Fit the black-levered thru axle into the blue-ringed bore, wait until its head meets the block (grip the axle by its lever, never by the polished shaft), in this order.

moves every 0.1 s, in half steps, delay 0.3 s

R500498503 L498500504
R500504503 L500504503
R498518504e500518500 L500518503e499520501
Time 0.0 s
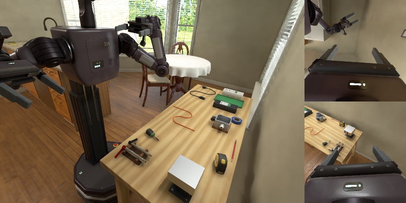C529 R428546339582555483491483402110e322553383 L471508422456512411590510457110e517569499

R498534504e500536500 L498534504e500536500
R499544501e499542501 L498546504e499548501
R499548501e498542504 L500548503e494550503
R500544503e500542503 L500544503e496546501
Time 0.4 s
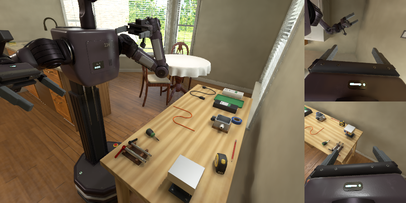C529 R428551340582555483491483402110e321557384 L471513422456512411590510457110e517574499

R500532503e502538496 L498532504e503534497
R500518503e502530487 L498518504e509520495
hold
hold
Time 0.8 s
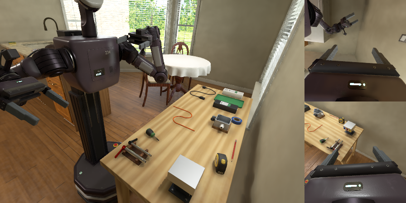C529 R428560339582555483491483402110e321566384 L471522422456512411590510457110e517583499

hold
hold
hold
L499500501
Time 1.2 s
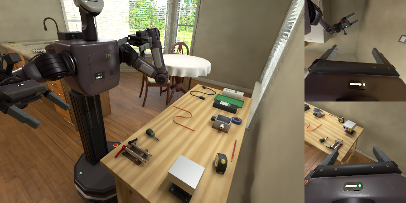C529 R428561339582555483491483402110e322568383 L471523422456512411590510457110e518584499

L499502499503500503500
L496504496507500510500
L493506490514502517500
L492510483519502523500e506490497
L491516479525502529500e507488499
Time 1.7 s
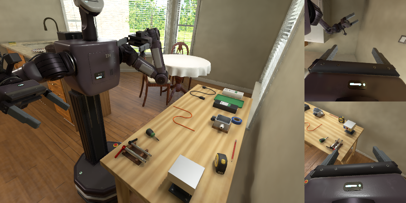C529 R428561339582555483491483402110e322568383 L471523421456513411590513457110e518584499

L489520474532500536500e507488493
L487526469537498542500e507484490
L487532463541496544500e509482492
L487540460548492545500e510480490
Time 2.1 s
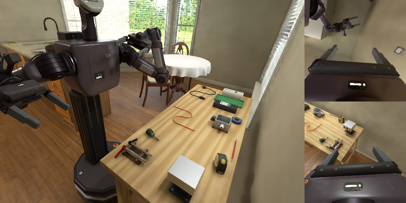C529 R428561339582555483491483402110e322568383 L469526416452518414584537460110e519581497

L488548459554488548500e510476488
L488558456559484551500e510476488
L491568456562480551500e509478489
L494576456564474550500e509476492
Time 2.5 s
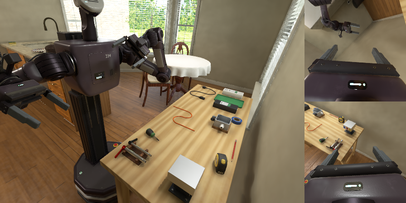C529 R428561339582555483491483402110e322568383 L466534407447529420565574484110e521576495

R498498504 L498584460567468547500e510474493
L502592465567462544500e509474492
L509598469565458540500e507474490
L515602475565456537500e507474490
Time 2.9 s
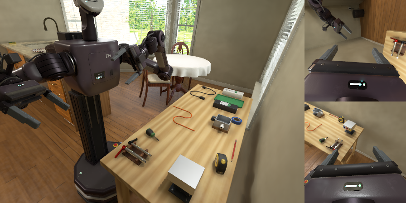C529 R428561339582555483491483402110e322568383 L465551396445545429530589533110e523571492

L522602482561452533500e507474493
L527602488557450528500e506476494
L533600497553450524500e504478496
L535594502549450520500e504478496
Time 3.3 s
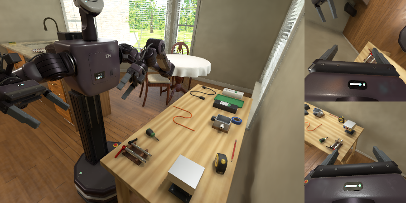C529 R428561339582555483491483402110e322568383 L467573389450562440487563576110e525566490

L537586507543452514500e504480496
L536576512538456511500e503482494
L535564514531460509500e503484497
L532554514525466506500e503486500
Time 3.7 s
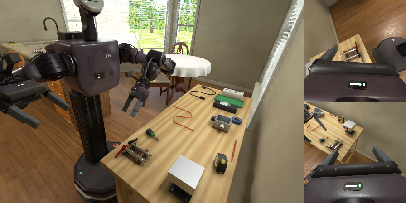C529 R428561339582555483491483402110e322568383 L473592388458575449451529582110e526562490

L527542513520474503500e502490496
L519530512514480500500e500494494
L511518509508488500500e500496497
L504506504
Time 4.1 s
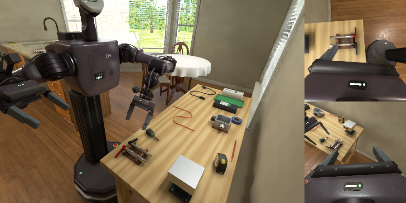C529 R428561339582555483491483402110e322568383 L482609390467585458425504566110e526558489

hold
L500498503500500500500
hold
hold
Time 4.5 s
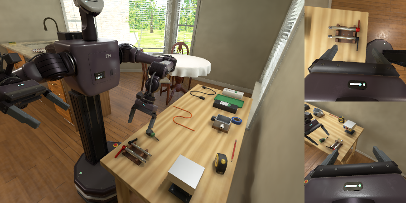C529 R428561339582555483491483402110e322568383 L484612391470587460420500560110e526558489

hold
hold
L498498504
hold
L498498504
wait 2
L487524498500500500460
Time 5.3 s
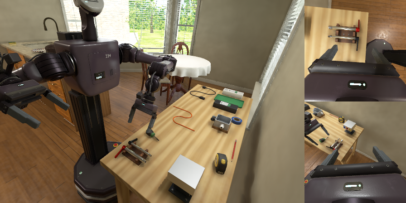C529 R428561339582555483491483402110e322568383 L484612391470587460420500560110e526558489

L475550494500498500460
L473566492500498500460
L480566494
L487560498
L494546503497500500460
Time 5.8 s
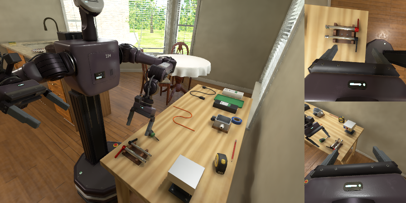C529 R428561339582555483491483402110e322568383 L481620390470587460420500560110e525563487

L498530504499500499460
L500516503500500500460
L499506501500500500468
hold
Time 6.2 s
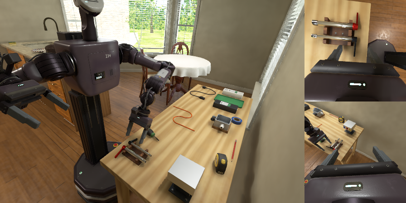C529 R428561339582555483491483402110e322568383 L478632389470587460420500560066e523568487

hold
L500498503500500500474
hold
hold
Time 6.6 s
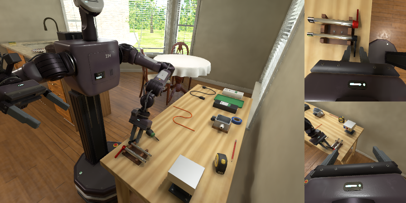C529 R428561339582555483491483402110e322568383 L478633389470587460420500560026e523569487

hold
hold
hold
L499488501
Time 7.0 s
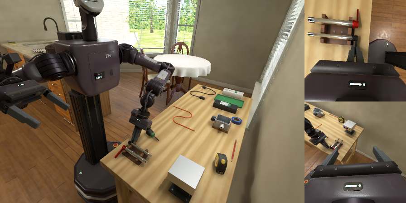C529 R428561339582555483491483402110e322568383 L478633389470587460420500560004e523568487

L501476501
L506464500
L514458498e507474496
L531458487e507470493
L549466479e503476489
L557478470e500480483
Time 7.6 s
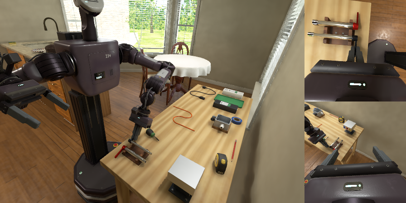C529 R428561339582555483491483402110e322568383 L479629389470587460420500560005e524567487

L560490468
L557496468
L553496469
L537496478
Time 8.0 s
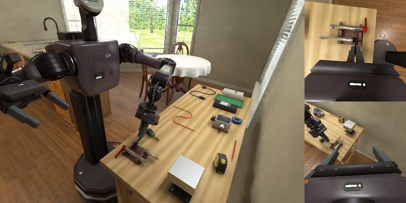C529 R428561339582555483491483402110e322568383 L489622384470587460420500560004e525561484

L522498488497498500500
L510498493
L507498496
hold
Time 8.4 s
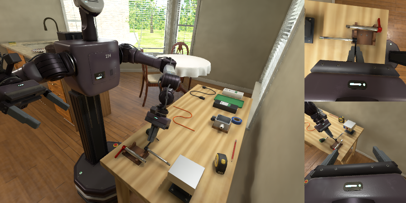C529 R428561339582555483491483402110e322568383 L500621377470587460420500560004e524558479

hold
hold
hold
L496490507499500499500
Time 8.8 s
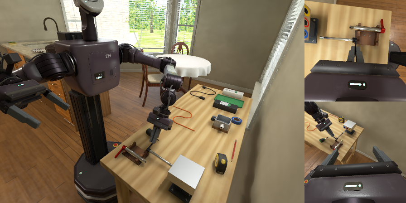C529 R428561339582555483491483402110e322568383 L502621376470586459419500559004e524558478

L487480510497500497500
L471478519496500496500
L457480527496502496500
L451486533497502497500
L450492531497500497500
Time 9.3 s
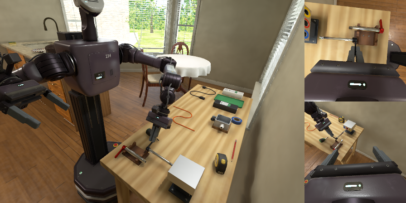C529 R428561339582555483491483402110e322568383 L500619377472586458419502559004e525558481

L450498531497500497500e504502518
L451502533497500497500
L455510531
L458516529
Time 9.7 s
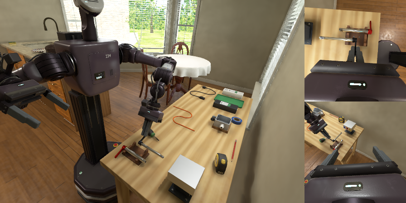C529 R428561339582555483491483402110e322568383 L489617383474586456420506559004e525559486

L471520519
L484524512500502500500
L493520507
L497514506
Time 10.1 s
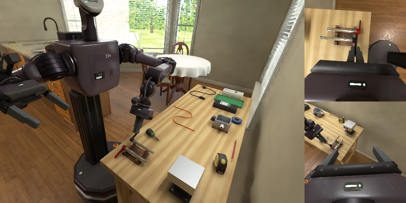C529 R428561339582555483491483402110e322568383 L480619389475586456420507559004e525561488

L498510504
L500506503
L499502501
L499502501499500499522
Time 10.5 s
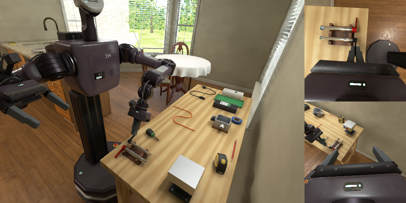C529 R428561339582555483491483402110e322568383 L478623390475586456420507560004e525564489

hold
hold
hold
hold
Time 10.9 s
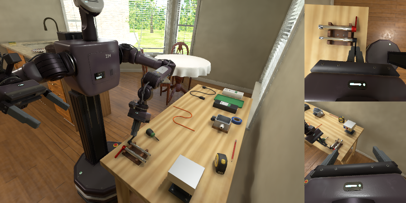C529 R428561339582555483491483402110e322568383 L478625390475586456420508560004e525564489

L500498503
hold
hold
L501526499504498507500
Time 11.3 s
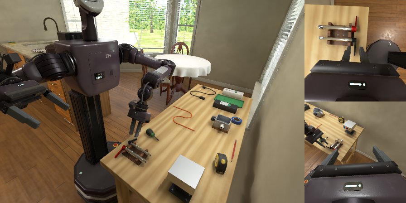C529 R428561339582555483491483402110e322568383 L478625390475586456420508560026e525564489

L502552496510498513490
L501544499
L500520500503500503500
hold
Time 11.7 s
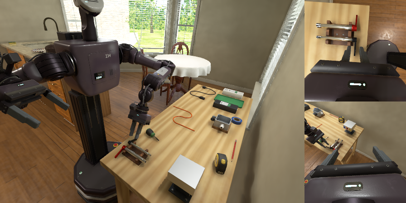C529 R428561340582555483491483402110e322568383 L478629390472586458420503559026e524566489

L498500504
L500498503499500499484
hold
hold
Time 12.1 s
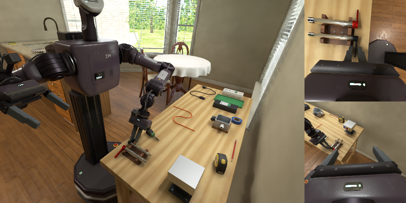C529 R428561339582555483491483402110e322568383 L478633389470587460420500559016e523568487

L500498503
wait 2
L500488503
L500478503
L504466499
L513456496
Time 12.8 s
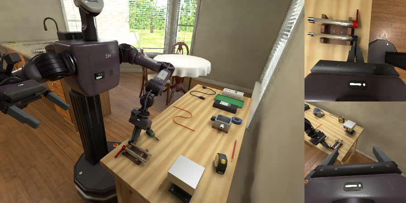C529 R428561339582555483491483402110e322568383 L478633389471587460420500559004e523568487

L531456487
L552466479e505470487
L560478471
L562488469
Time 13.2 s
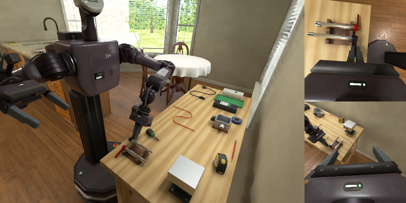C529 R428561339582555483491483402110e322568383 L481625388471587460420500559004e525564486

L559494466
L553496466
L537498478
L522498488
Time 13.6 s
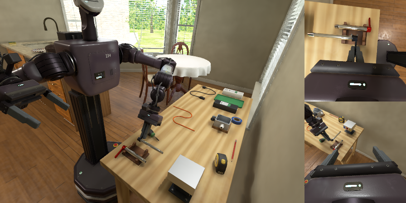C529 R428561339582555483491483402110e322568383 L492622383470587460420500559004e525560484

L511498495
L507498496
hold
L501498501
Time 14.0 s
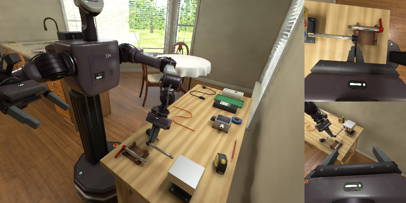C529 R428561339582555483491483402110e322568383 L501621376470587460420500559004e524558479

hold
hold
L501500501
L506500497
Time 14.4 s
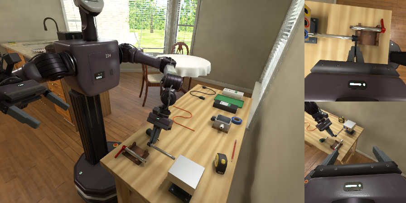C529 R428561339582555483491483402110e322568383 L502621376470587460420500559004e524558478

L509498497
L509498497
L507498496
L507498496
L507498496
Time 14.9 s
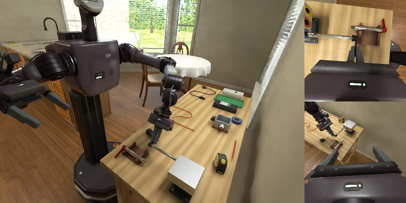C529 R428561339582555483491483402110e322568383 L503621375470587460420500559004e523558477

L507498496
L509498497
L507498499
L506498500
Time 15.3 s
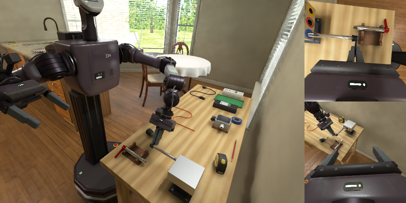C529 R428561339582555483491483402110e322568383 L505621373470587460420500560004e523557475

hold
hold
hold
L511498495
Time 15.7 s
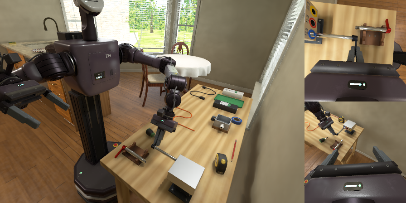C529 R428561339582555483491483402110e322568383 L506621373470587460420500560004e523557475

L524498485500498500500
L535498475
L542498471
L548498469
L550500466
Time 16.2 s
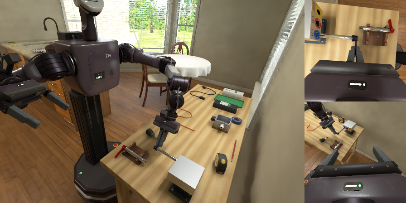C529 R428561339582555483491483402110e322568383 L510621370470587460420500560004e522556472

L548500469
L542500474
L533500480
L526498487
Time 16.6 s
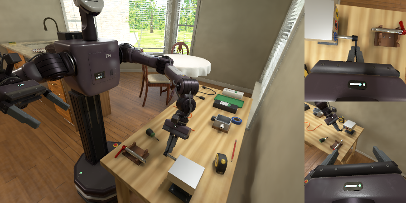C529 R428561339582555483491483402110e322568383 L520621362470586460420500560004e517553462

L520498492e459490456
L514498495
L510498499
L507498502
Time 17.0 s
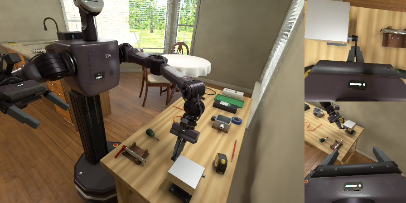C529 R428561339582555483491483402110e322568383 L527621357470586460420500560004e507550449

L507498502e494500494
L510498499e497498497
hold
hold
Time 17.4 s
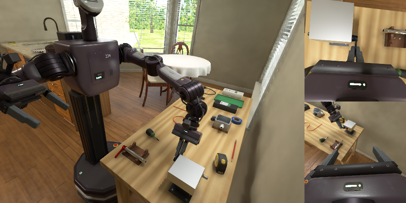C529 R428561340582555483491483402110e322568383 L529621356470587460420499560004e502549444

hold
L507498502
L504498504e515496513
Le514496512
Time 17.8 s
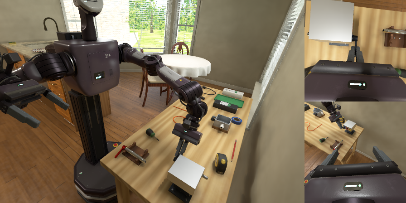C529 R428561340582555483491483402110e322568383 L529621356469587461420499560004e502549443

L503498503499498499514
L504498502499498499512
hold
L503498503
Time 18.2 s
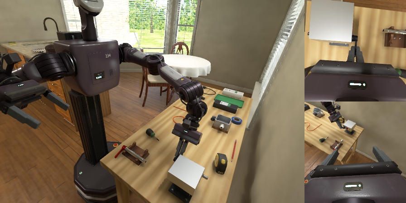C529 R428561339582555483491483402110e322568383 L529621356470587460420500560004e504548445

L497496506500500500504
L501480516
L506460524500500500539
L505444534
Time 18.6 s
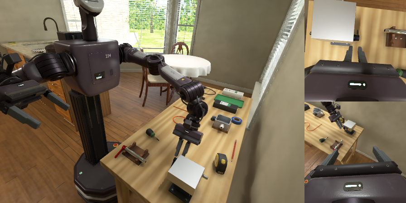C529 R428561339582555483491483402110e322568383 L530621356470587460419500559016e504548445

L499434542
L492432546
L482440545
L475452538
